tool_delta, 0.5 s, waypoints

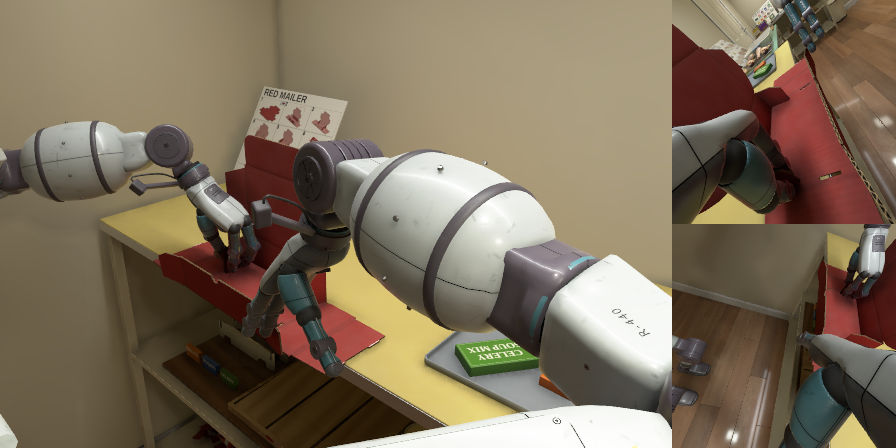R -52 441 585, 9 91 -41, -49 40 77, 119, tips 19 -37 140, 38 178 119, 6 190 126. L -204 503 980, 9 99 13, -87 2 49, 0, tips 20 -45 153, 30 -62 154, 5 -67 154. Base. Camera 1377, 0 40 92, 100 0 0

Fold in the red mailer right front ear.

R454515504501496503500t500500500i500500500m499499500 L501501511499501501500t502488497i500506498m500503499 B500500500
